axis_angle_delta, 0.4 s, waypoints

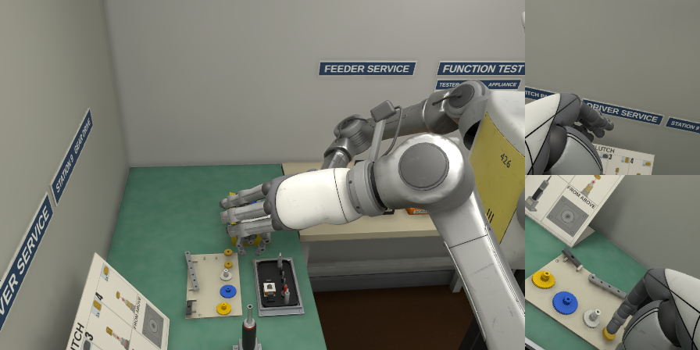R 621 -148 889, 6 1 -100, 99 13 6, 10, tips 15 32 134, 16 70 135, 7 46 79, -11 43 71. L 588 265 1394, 34 -66 -67, -90 -44 -3, 104, tips 9 10 133, 25 -112 135, 7 -113 135, -11 -113 131. Camera 600 762 1776, 0 -83 -56, -100 -2 4

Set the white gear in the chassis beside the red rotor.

right position: 6.6 2.2 -2.1; rotation: -1.00 -0.08 0.01 0.4; gripper: 1.0; thumb: 0.0 0.0 0.0; index: 0.0 0.0 0.0; middle: -0.1 0.0 0.1; ring: 0.0 0.0 0.0
left position: -0.1 0.0 0.0; rotation: -0.03 -0.86 -0.50 0.1
